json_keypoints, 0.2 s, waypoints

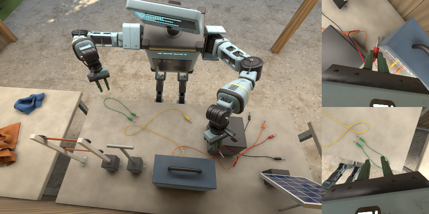R 386 -383 230, 31 14 -94, 42 -91 1, 31. L 683 248 221, 36 20 -91, 53 -85 2, 14. Base. Camera 930 19 997, -50 -7 -86, -9 100 -2
{"right": {"points": [348.1, -400.2, 342.9, 375.2, -360.3, 230.1, 396.5, -406.4, 230.4]}, "left": {"points": [640.3, 223.7, 330.3, 692.0, 233.9, 221.2, 674.3, 262.4, 220.6]}, "base": [0.0, 0.0, 0.000]}

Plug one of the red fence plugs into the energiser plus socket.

{"right": {"points": [348.0, -400.4, 342.9, 375.2, -360.3, 230.1, 396.6, -406.4, 230.4]}, "left": {"points": [627.3, 189.1, 319.3, 677.4, 197.4, 210.0, 669.6, 215.8, 209.7]}, "base": [0.1, 0.0, 0.000]}
